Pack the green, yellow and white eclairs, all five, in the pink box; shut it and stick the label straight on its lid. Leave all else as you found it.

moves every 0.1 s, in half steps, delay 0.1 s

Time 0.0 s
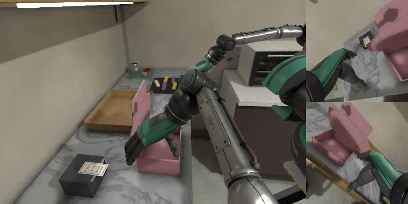C529 R543587422499600500400499502096t515488623i521606624m504606625r487607622l472604602e651533425 L496590337500600500600499498096t515512623i521394624m504394625r487393622l472396602e533557253

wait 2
Ri501500500r500489501l500498501
Ri502500500m501500500r500458494l502476507
Rm502500500r502436467l506446496
Rm502500500r503447447l507438468
Ri501500500r502476454l504461454
Rr501496475l502487462
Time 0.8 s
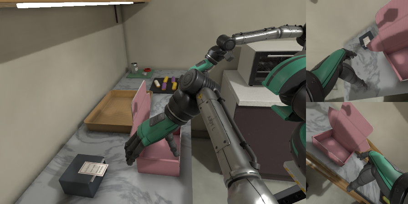C529 R543587422500600499400500502096t515488623i523606624m506606625r490540582l478542588e651533425 L496590337500600500600500498096t515512623i521394624m504394625r487393622l472396602e533557253

Rl500501484
Ri500498501r500500496l501500495
R499498508500502500500t500506501i500491501m500494500l501500497e502508504 L497500490
R498494522500504502500t500511501i500486501m500488500e501522510 L492502473
R497488540502506502500t500511501i500488500m500488500l500500499e503536518 L484504447
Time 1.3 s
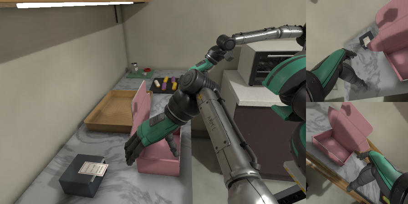C529 R543587424499600499400499503095t515491624i523599626m506603625r490540566l479539560e651536426 L496590335500600500600500498096t515512623i521394624m504394625r487393622l472396602e533558250

R496484556502510502500t500511500i500497499m500489500e501538520 L476504420
R495484570502512504500t500506500i500497500m500495500e497524512 L473506400500498498500
R498486580504514504500t500502500i500499500m500499500 L476510390
R500486586504514502500t500510501i500493501m500496500r500500499l500500499 L483510384500498498500
R503488590502516502500t500501500i500499500m500498500r500500501l501500500 L489510385500498500500e553510410
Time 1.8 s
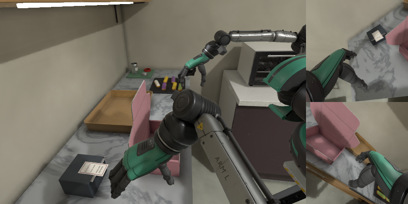C529 R542583442496600501401496513073t515503624i523590625m506591625r490540566l479539560e651541429 L489592311501600500600499499096t515512623i521394624m504394625r487393622l472396602e541562228

R509494593502516500500 L497512385500498500500e561508414
R515500593502516498500r500500501 L505512386500498500500e568506419
R517506590500518498500 L513512385500498500500
R520508586500518498500 L521514385500498500500
R520510580500516496500 L528512392498496500500
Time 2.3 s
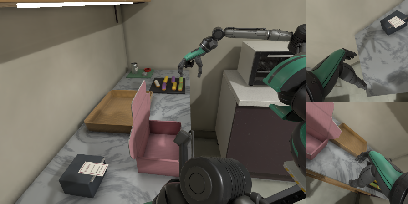C529 R545583467497600501404496528070t515504624i524589625m506589625r490540566l479539560e648541431 L490596279501600501600499501096t515512623i521394624m504394625r487393622l472396602e561564205

R521512572498514496500 L534510398498496500500
R518512557498512496500 L528510420
R515510541500508496500 L520506445500498502500
R508506525500506498500 L512504469
hold
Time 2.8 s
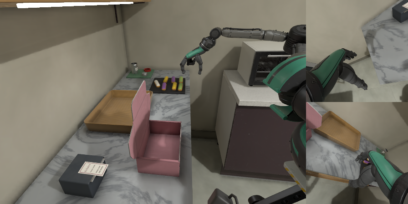C529 R550585483500600500408500538070t515504624i524589625m506589625r490540566l479539560e645542434 L497598257499600500600501504096t515512623i521394624m504394625r487393622l472396602e580564195

R500500502
hold
hold
B500498500
B499492501
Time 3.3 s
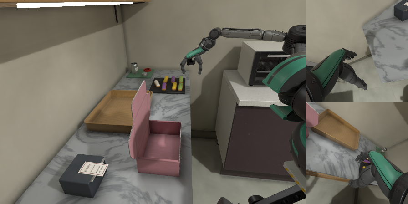C529 R550586483500600500408500539070t515504624i524589625m506589625r490540566l479539560e645542434 L497598257500600500600500504096t515512623i521394624m504394625r487393622l472396602e580564195

B498483502
B498474503
B497467504
B497461505
B496456505
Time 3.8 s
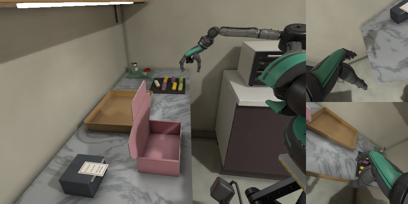C529 R549586495500600500408500538070t515504624i524589625m506589625r490540566l479539560e645542449 L499598268500600500600500505096t515512623i521394624m504394625r487393622l472396602e583564210

B496452506
B496450506
B496448506
B495448506
B495449507
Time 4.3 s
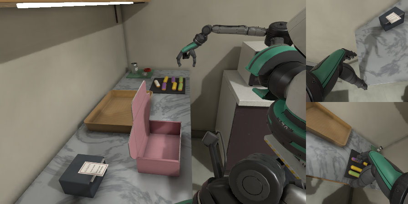C529 R548586521500600500407500536070t515504624i524589625m506589625r490540566l479539560e645542477 L503598293500600500600500507096t515512623i521394624m504394625r487393622l472396602e588564236

B496452506
B497456505
B497462504
B497468504
B498475503
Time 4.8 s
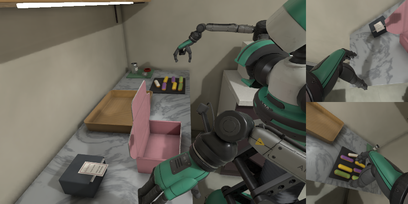C529 R546586544500600500406500534070t515504624i524589625m506589625r490540566l479539560e644542500 L506598315500600500600500509096t515512623i521394624m504394625r487393622l472396602e592564259

B499483502
B499492501
hold
hold
hold
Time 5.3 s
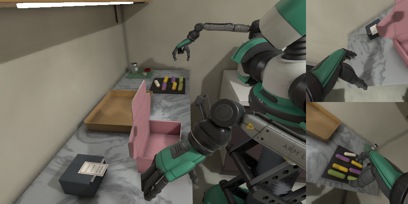C529 R546586549500600500406500534070t515504624i524589625m506589625r490540566l479539560e644542505 L506598320500600500600500510096t515512623i521394624m504394625r487393622l472396602e592564263

hold
hold
hold
hold
hold
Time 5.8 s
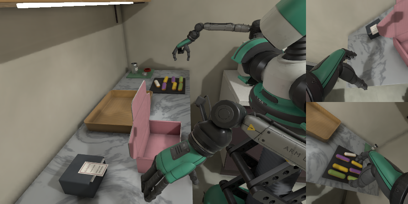C529 R546586549500600500406500534070t515504624i524589625m506589625r490540566l479539560e644542505 L506598320500600500600500510096t515512623i521394624m504394625r487393622l472396602e592564263

hold
R500502502t500501500m500499500
R501516512500498500500t500507500i500494500m500494500
R504534524500496500500t500512500i500488500m500488500
R505562542500492500500t500512500i500488500m500489500
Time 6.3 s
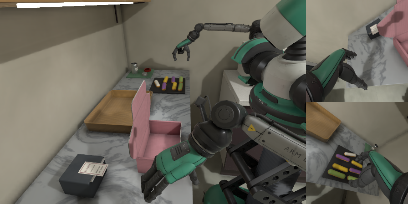C529 R546588551500600500406500533064t515507624i524586625m506586625r490540566l479539560e643543506 L506598320500600500600500510096t515512623i521394624m504394625r487393622l472396602e592564263

R506584559500490502500t500506500i500498500m500498500r500500499
R509598567502488502500t501518497i499492499m500492498r500500497l500500498
R511602569502488500500t500501500i500498500m500498500r500501500l499500500
R509598569502488500500t501510498i500492499m500492498r500500499l500500499
R507590563502490502500t499493501i501501500m500502501r500500501l500500501
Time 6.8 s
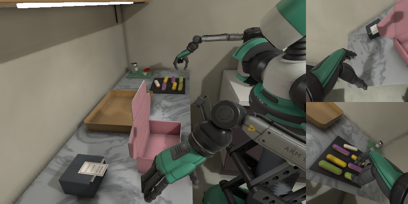C529 R548612567499600500403499523037t516523623i523575625m506575625r490540565l478539559e635555512 L506598320500600500600500510096t515512623i521394624m504394625r487393622l472396602e592564263

R506568549502492500500r500500501
R506544533502494500500
R503520514
hold
hold
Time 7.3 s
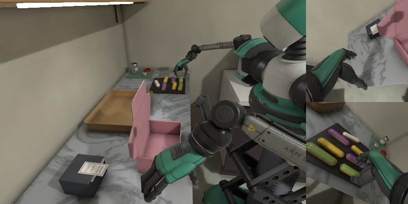C529 R548626577498600500402498517043t515518624i524576625m506576625r490540566l478539560e628561515 L506598320500600500600500510096t515512623i521394624m504394625r487393622l472396602e592564263

hold
R500500500
R500508504
R499524508
R499536508
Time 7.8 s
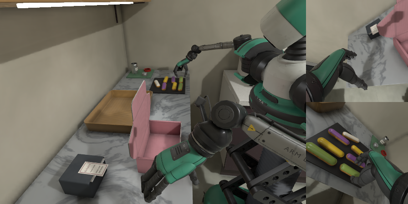C529 R548627577498600500402498518043t515518624i524576625m506576625r490540566l478539560e627562515 L506598320500600500600500510096t515512623i521394624m504394625r487393622l472396602e592564263

R502538506
R500528502
R502514500
hold
hold
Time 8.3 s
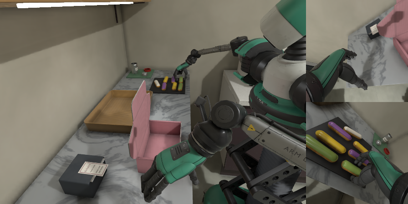C529 R549635578498600500402498518043t515518624i524576625m506576625r490540566l478539560e625564515 L506598320500600500600500510096t515512623i521394624m504394625r487393622l472396602e592564263

hold
R500500500
R500504500
R500506500
R500508500
R500508500
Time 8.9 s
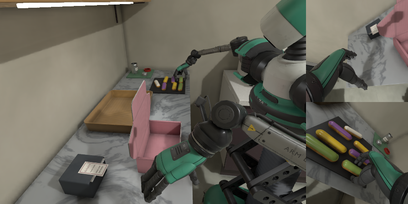C529 R548635578498600500402498518043t515518624i524576625m506576625r490540566l478539560e625564515 L506598320500600500600500510096t515512623i521394624m504394625r487393622l472396602e592564263

R500500500
hold
hold
hold
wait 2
R500498500t500501501m500499500
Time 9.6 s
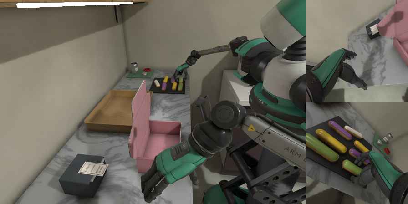C529 R548636578498600500402498518044t515517624i524576625m506576625r490540566l478539560e625564515 L506598320500600500600500510096t515512623i521394624m504394625r487393622l472396602e592564263

R500498500500500498500t500505500i500496500m500495500
hold
Rt500506500m500495500
Rt500504500i500496500m500495500
Rt500504500i500496500m500495500
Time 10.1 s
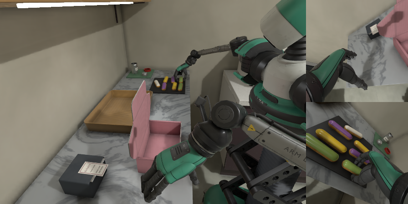C529 R548635578499600501402499518032t515524624i524571625m506570625r490540566l478539560e625564515 L506598320500600500600500510096t515512623i521394624m504394625r487393622l472396602e592564263

Rt500504500m500495500
Rt500504500i500496500m500495500
Rt500499500m501500500
Ri500496500
Rt500506499i499500500m500497499r500500499l500500499
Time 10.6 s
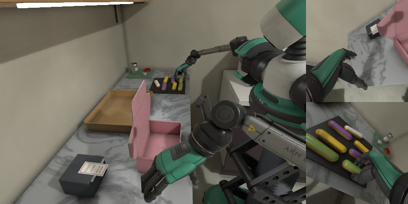C529 R548635578499600500402499518028t515524625i524567625m507567626r490540566l478539560e625564515 L506598320500600500600500510096t515512623i521394624m504394625r487393622l472396602e592564263

Rt501508499r500500497l501500498
R500496500l501500497
R500480500i500499500m500496499r500500497
R498464494t500505499i500498500r500500497l500500498
R492452467498494502500l500501498
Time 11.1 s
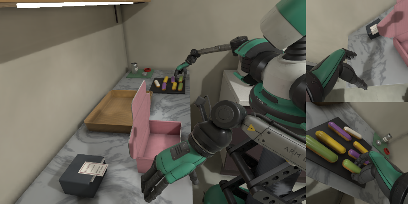C529 R548632578499600500402499517025t516527625i523568626m506566626r490540562l479539557e626563515 L506598320500600500600500510096t515512623i521394624m504394625r487393622l472396602e592564263

R487446437496486506500t499504499i500498499r500501498
R481462408495478508500
R476480392493474508500
R473490384491474507500
R473492384491474507500
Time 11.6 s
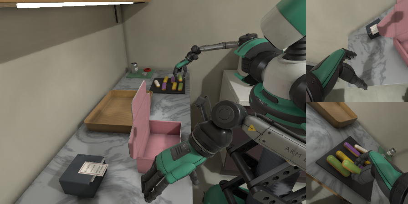C529 R543623553493600496400493498024t515527625i523567625m506566626r490541561l479540555e637559512 L506598320500600500600500510096t515512623i521394624m504394625r487393622l472396602e592564263

R473490384493472508500
R473490382493472510500
R475490382491472509500
R475490384491472507500
R473492384491472507500
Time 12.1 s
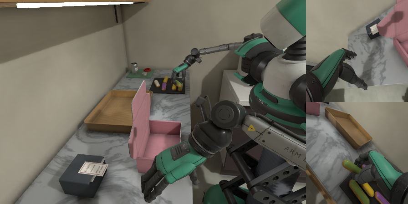C529 R535620521488599488405485473024t515527624i523567625m506566626r490541561l479540555e641560510 L506598320500600500600500510096t515512623i521394624m504394625r487393622l472396602e592564263

R473492384493472510500
R473490384493474510500
R473490384493474508500
R473490384493472508500
R474490386493472508500
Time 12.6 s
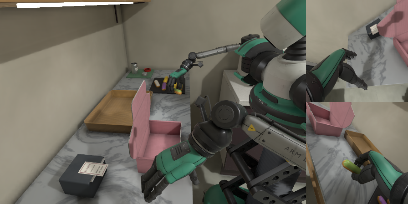C529 R528618489485597480416477451024t515527624i523567625m506566626r490541561l479540555e636561512 L506598320500600500600500510096t515512623i521394624m504394625r487393622l472396602e592564263

R474490386491472507500
R473490384491474507500
R473490384493474508500
R475490384493472510500
R473492384493472510500
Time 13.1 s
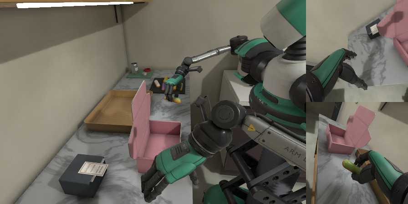C529 R520615457485594470434468432024t515527624i523567625m506566626r490541561l479540555e619563516 L506598320500600500600500510096t515512623i521394624m504394625r487393622l472396602e592564263

R473494384493474508500
R473496384493474508500
R472496386493474510500
R472498386493474510500
R473502384493474510500e390510470
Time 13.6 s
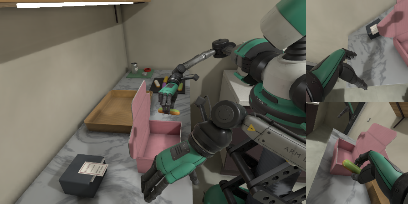C529 R513614425487591461455460420024t515527624i523567625m506566626r490541561l479540555e592566515 L506598320500600500600500510096t515512623i521394624m504394625r487393622l472396602e592564263

R471502383493474508500
R470502387495474510500
R472504390495474510500
R476502398493476508500
R482502422496482506500e440520449
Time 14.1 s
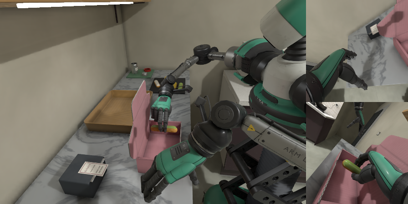C529 R505615394491588454479453414024t515527624i523567625m506566626r490541561l479540555e564571501 L506598320500600500600500510096t515512623i521394624m504394625r487393622l472396602e592564263

R486502451498490504500e463508465
R492500477498496504500e483504483
hold
hold
hold
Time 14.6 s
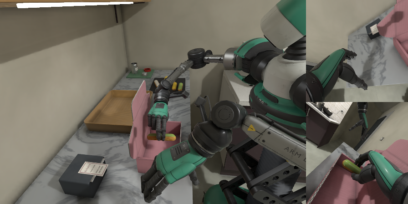C529 R504615387492587452485452414024t515527624i523567625m506566626r490541561l479540555e559573496 L506598320500600500600500510096t515512623i521394624m504394625r487393622l472396602e592564263

R496510494
R493526485
R490548475
R488564467500498500500
R491568463t498504499l500500499e477536462
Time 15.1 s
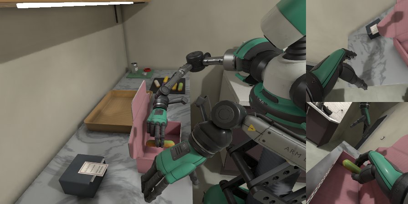C529 R501625382492587452485451414024t515527624i523567625m506566626r490541561l479540555e556579491 L506598320500600500600500510096t515512623i521394624m504394625r487393622l472396602e592564263

R494560467
R496546476
R499528484
R501514492
hold
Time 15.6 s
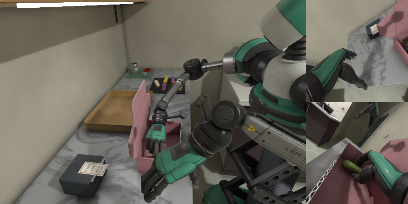C529 R500635376492587452485451414024t513528624i523567625m506566626r490541560l478540554e553585485 L507598320500600500600500510096t515512623i521394624m504394625r487393622l472396602e592564263

Rt501503499m500496498
hold
Rt501502500
R500504500t500501500i500499500m500499500
Rt499500500i500501500m500501500
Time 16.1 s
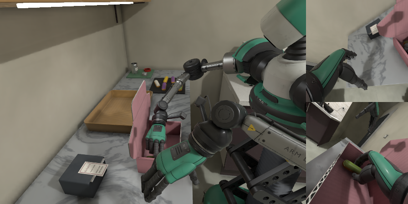C529 R500635376492587452485451414024t514528624i523567625m507566625r490541560l478540554e553584485 L507598320500600500600500510096t515512623i521394624m504394625r487393622l472396602e592564263

R502502500t499498500i500502500m500502500
Rt499497500i500502500m500502500
R500500500t500496500i500503500m500502500
R500496500t500494501i500504500m500504500
R500480500t500493501i500502500
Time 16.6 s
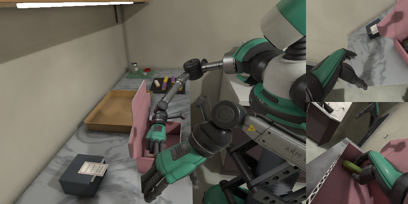C529 R500635375492587452485451414030t513526623i524571625m507570626r490541560l478540554e553584485 L506598320500600500600500510096t515512623i521394624m504394625r487393622l472396602e592564263

R500460504t500494501m500502500
R505430514t501498500m500502500r500500502l500500502e502452522
R512412533500502500500i500501500m500501500
R517418561500510498500t502500500
R525442588502518496500r500500502l500500502
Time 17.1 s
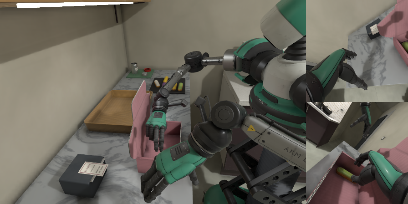C529 R502617383491588453482452414037t514521624i524572625m507573626r490541562l478540556e557573494 L506598320500600500600500510096t515512623i521394624m504394625r487393622l472396602e592564263

R528468606502524494500
R530486615502530494500r500500502l500500502e597466573
R529496617504532494500r500500502
R529496617505532492500
R529498619505532492500r500499501l501500501
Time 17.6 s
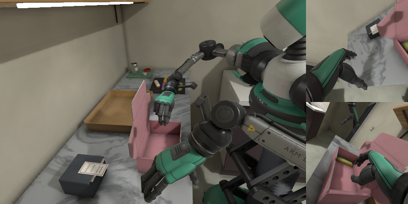C529 R510613414483589459457455421037t515521624i524572625m507573626r490541565l478540558e584565512 L506598320500600500600500510096t515512623i521394624m504394625r487393622l472396602e592564263

R529500619505532492500r500499501
R527500618505532492500
R527502616506534494500l500499501
R529508617506534494500e614510499
R529510619505532492500
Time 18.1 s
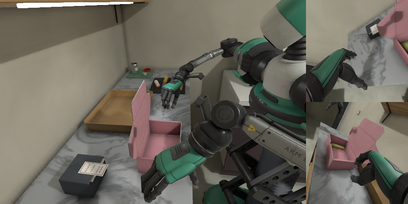C529 R518613446476592469432461438037t515521624i524572625m507573626r490540566l479539560e617566517 L506598320500600500600500510096t515512623i521394624m504394625r487393622l472396602e592564263

R529512619505532492500
R529512619507532492500
R529512617506532494500e578502474
R530512615504532494500e568502473
R530512615505534492500e558500474
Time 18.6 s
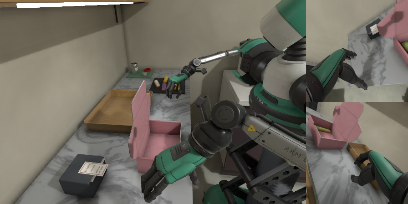C529 R526616478473594480414467460037t515521624i524572625m507573626r490540566l479539560e640567510 L506598320500600500600500510096t515512623i521394624m504394625r487393622l472396602e592565263

R529512617507534492500e546492477
R529514617504532494500
R530512615504532494500
R528512614506532494500
R528512614506532494500
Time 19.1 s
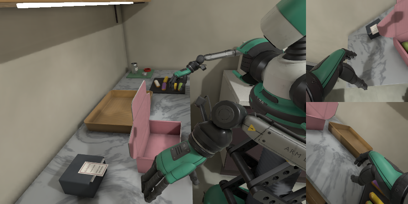C529 R534620510474596492404473488037t515521624i524572625m507573626r490540566l479539560e650565505 L506598320500600500600500510096t515512623i521394624m504394625r487393622l472396602e592564263

R528512614504534494500
R530512613504534494500
R528510608504532494500e500492500
R524510602506528494500
R518508578504522494500
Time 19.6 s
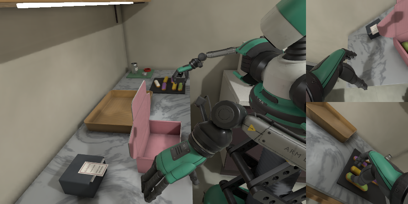C529 R541623540478598502404478516037t515521624i524572625m507573626r490540566l479539560e650563505 L506598320500600500600500510096t515512623i521394624m504394625r487393622l472396602e592564263

R512504549502514496500
R504502522502508498500
R502500506502502500500
hold
hold
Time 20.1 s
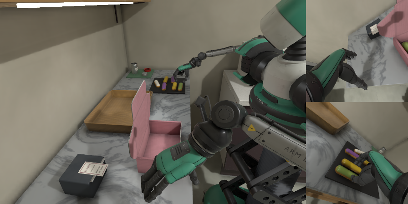C529 R543624547480598505405479522037t515521624i524572625m507573626r490540566l479539560e649562505 L506598320500600500600500510096t515512623i521394624m504394625r487393622l472396602e592564263

R504512494
R509522491500502500500
R509532491
R504536494
R502534496
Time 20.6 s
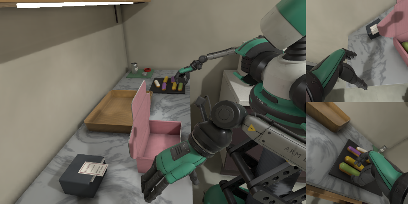C529 R545631545480598505405479523037t515521624i524572625m507573626r490540566l479539560e649562505 L506598320500600500600500510096t515512623i521394624m504394625r487393622l472396602e592564263

R502528498
R502516500
hold
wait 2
R498502500t500504500i500497500m500494499
R496502502
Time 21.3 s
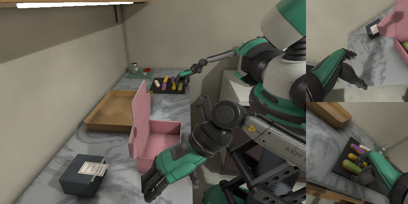C529 R545634545480598505405480523037t515521624i524572625m507573626r490540566l479539560e649563506 L506598320500600500600500510096t515512623i521394624m504394625r487393622l472396602e592564263

R494502502i500497500
Rt500504500i500497500m500495500
Rt500504500i500497500m500496500
Rt500505500i500497500m500496500
Rt500505500i500497500m499500500
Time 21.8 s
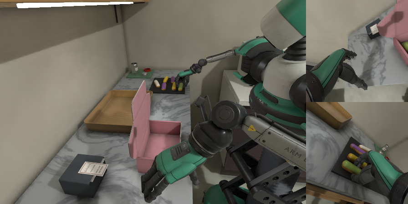C529 R544634545480598505405480523027t515524625i524567625m507566625r490540566l479539560e648563506 L506598320500600500600500510096t515512623i521394624m504394625r487393622l472396602e592564263

Rt500500499i500497501
Ri500497501
Rt500505499i500500499m500498499
Ri500500499r500500499l500500499
R500502500t500502500m500499500
Rt500499500i500500501m500501500r500500501l500500501
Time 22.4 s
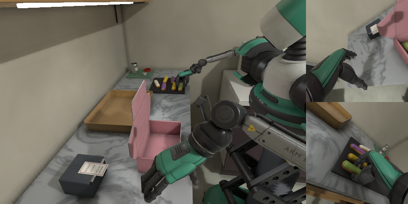C529 R544634545480598505405480523025t515526624i524566625m506566625r490540566l478539559e648563506 L506598320500600500600500510096t515512623i521394624m504394625r487393622l472396602e592564263

R498504500t500497500i500501501m500502500r500500501l500500501
R500506500t500496500i500502500m500503500
Ri500503500m500503500
Rt500496501i500502500
Rt500495501
Rt500494501
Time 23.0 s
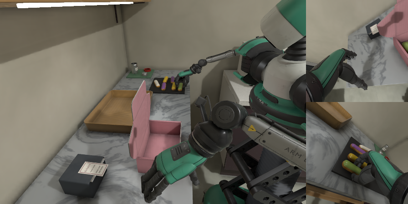C529 R544634545480598505405479523029t515525624i524569626m506569625r490540566l478539560e648563506 L506598320500600500600500510096t515512623i521394624m504394625r487393622l472396602e592564263

Rt500500501i500496500m500498501
Rt500503500i500493499m500496500
Rt500503501m500495500
Rt500499500i500498499m500494499
Rt500501500i499498500m500499500l501500499
R500506502t501504499i499497499m500499499r500501498l501500498
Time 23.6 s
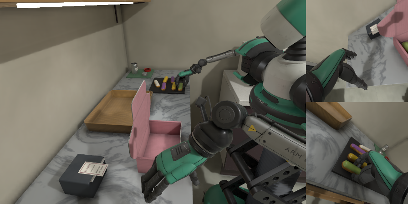C529 R544634545480598505405479523025t515526624i524565625m506565626r490540566l478539560e648563506 L507598320500600500600500510096t515512623i521394624m504394625r487393622l472396602e592564263

Rr500500497l501500497
Rm500498499
Rr500500497l500500497
hold
hold
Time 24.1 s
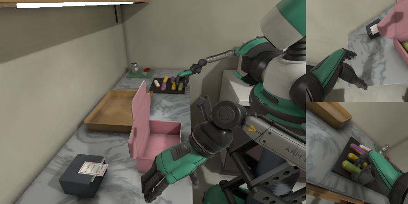C529 R544634546480598505405480523024t515526624i524565625m506565625r491540562l479539556e648563506 L507598320500600500600500510096t515512623i521394624m504394625r487393622l472396602e592564263

R498486500t499504500i500497500r499501498l500501499
R496466496
R490448471500492502500
R484440441498482502500t501506499m500498500
R478454412498472504500
